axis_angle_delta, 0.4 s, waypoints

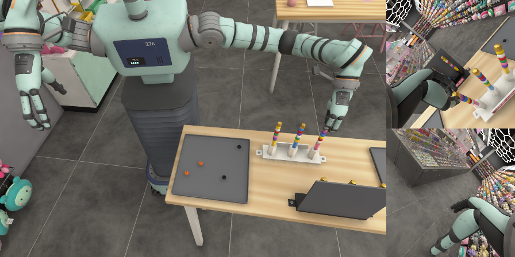R 526 -84 1251, 0 0 -100, 100 0 0, 81, tips 13 -10 103, 18 89 104, 3 90 105. L 393 591 990, -1 0 -100, -98 20 1, 11, tips 13 -28 104, 20 -51 105, 6 -51 105. Base. Camera 866 249 1592, -62 -9 -78, -3 100 -9

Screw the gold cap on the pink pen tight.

right position: 0.1 0.0 0.0
left position: 0.1 -0.1 0.0; rotation: 0.01 -0.03 1.00 26.1; gripper: 1.7; thumb: 0.0 0.2 0.0; index: 0.0 -0.3 0.0; middle: 0.0 -0.3 -0.1
base: 0.0 0.0 0.0
